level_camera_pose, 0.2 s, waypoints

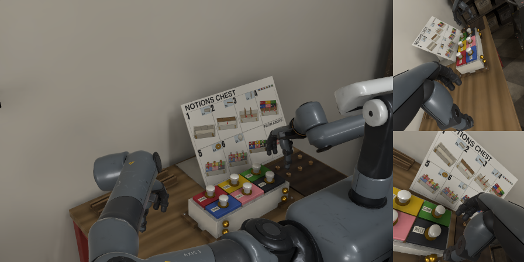R 256 769 1165, 0 100 1, -37 -1 93, 70, tips 16 3 124, 27 90 125, 6 90 125, -13 40 66. L -112 727 845, 0 100 1, -43 0 -90, 66, tips 17 -6 124, 27 -88 125, 6 -88 125, -13 -40 67. Base. Camera 936, 0 50 87, 100 0 0
R564692541500600501463499593070t500500500i500500500m500500500r500500500 L472682461500600501457500410066t500500500i500500500m500500500r500500500 B500500500

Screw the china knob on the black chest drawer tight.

R567691543500600500449500586070 Li501499500
